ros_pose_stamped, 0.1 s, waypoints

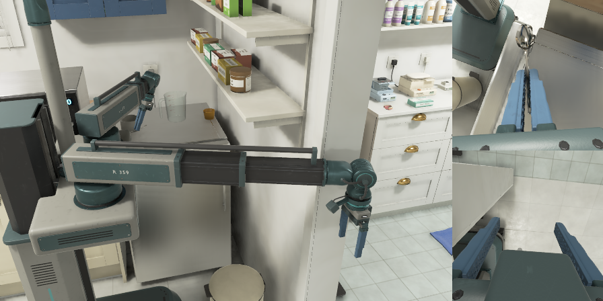R 748 -424 925, 0 0 -100, 0 -100 0, 80. L 180 534 948, -39 -19 -90, -44 90 0, 6. Camera 188 -1194 1706, 21 86 -47, 97 -25 -1
right_pose: {position: {x: 0.7481, y: -0.4243, z: 0.9245}, orientation: {x: 1.000, y: 0.000, z: -0.001, w: 0.000}}
right_gripper: {position: 0.0800}
left_pose: {position: {x: 0.1803, y: 0.5343, z: 0.9483}, orientation: {x: 0.219, y: -0.950, z: 0.050, w: 0.217}}
left_gripper: {position: 0.0062}

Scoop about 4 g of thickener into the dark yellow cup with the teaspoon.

right_pose: {position: {x: 0.7481, y: -0.4244, z: 0.9245}, orientation: {x: 1.000, y: 0.000, z: 0.000, w: 0.000}}
left_pose: {position: {x: 0.1449, y: 0.5687, z: 0.9642}, orientation: {x: 0.056, y: -0.957, z: 0.015, w: 0.285}}
left_gripper: {position: 0.0042}
